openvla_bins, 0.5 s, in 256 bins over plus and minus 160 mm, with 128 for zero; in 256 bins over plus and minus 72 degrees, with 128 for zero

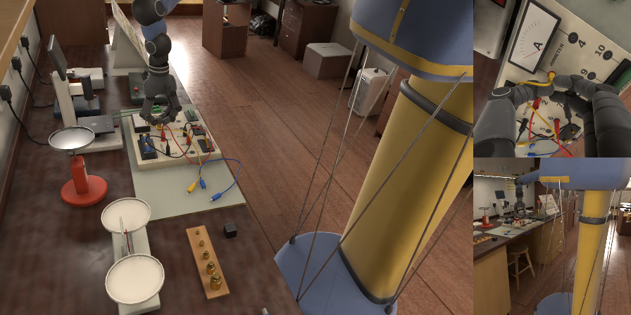R -254 -117 1141, -10 80 59, 70 -37 62, 0, tips 0 -8 157, 15 10 159, -15 5 159. Base. Camera 1431, 9 -80 -59

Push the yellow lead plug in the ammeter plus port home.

142 116 105 128 128 128 49 128 114 129 128 139 129 128 141 128 128 128 128
